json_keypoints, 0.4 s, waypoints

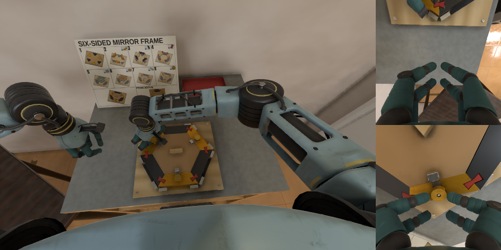R 409 125 41, 11 10 -99, -71 71 0, 25, tips 18 -21 109, 19 21 109, -19 21 109, -19 -21 109. L 341 290 140, 0 0 -100, -100 -1 0, 7, tips 19 12 131, 19 -11 131, -19 -12 131, -19 11 131. Base. Head -5 58. Camera 122 -4 588, 53 -5 -85, -9 -100 0
{"right": {"points": [396.0, 112.9, 159.2, 425.3, 109.4, 40.7, 393.4, 141.4, 40.4], "thumb": [18.4, -20.7, 109.1], "index": [18.6, 20.8, 109.0], "middle": [-18.6, 20.5, 108.8], "ring": [-18.6, -20.6, 108.9]}, "left": {"points": [340.3, 290.7, 260.3, 327.1, 290.2, 140.3, 354.1, 290.5, 140.3], "thumb": [18.6, 11.9, 131.3], "index": [18.6, -11.2, 130.8], "middle": [-18.6, -11.6, 130.8], "ring": [-18.6, 11.2, 130.9]}, "base": [0.0, 0.0, 0.000], "head": [-0.088, 1.012]}

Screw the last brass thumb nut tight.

{"right": {"points": [394.4, 113.1, 159.7, 413.1, 135.6, 41.2, 368.5, 126.9, 41.2], "thumb": [18.4, -20.6, 109.2], "index": [18.6, 21.0, 109.2], "middle": [-18.6, 20.4, 109.1], "ring": [-18.6, -20.1, 108.3]}, "left": {"points": [340.3, 290.7, 260.2, 326.9, 290.2, 140.2, 354.1, 290.5, 140.2], "index": [18.6, -11.6, 130.9], "middle": [-18.6, -11.9, 131.0], "ring": [-18.6, 11.6, 131.1]}, "base": [0.0, 0.1, 0.000]}
